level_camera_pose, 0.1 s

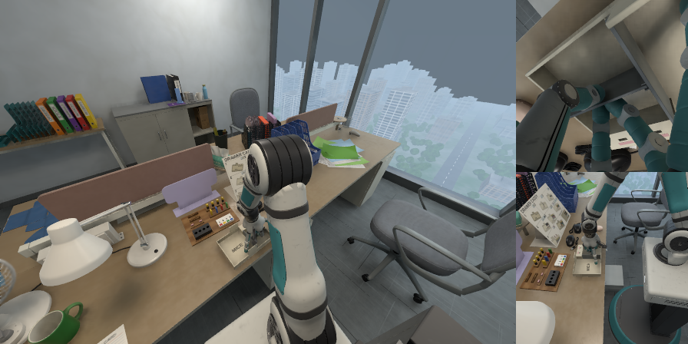R -2 762 515, 16 98 15, -65 -2 76, 2, tips 0 -9 146, 97 -32 141, 7 7 147, -6 7 148, -97 -31 141. Base. Camera 1550, 0 60 80, 100 0 0
R499690379516598515435498576002t500500500i500500500m500500500r500500500l500500500 B500500500

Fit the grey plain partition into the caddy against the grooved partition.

R499690379516598515435498576004t500498500m500502500r500502500
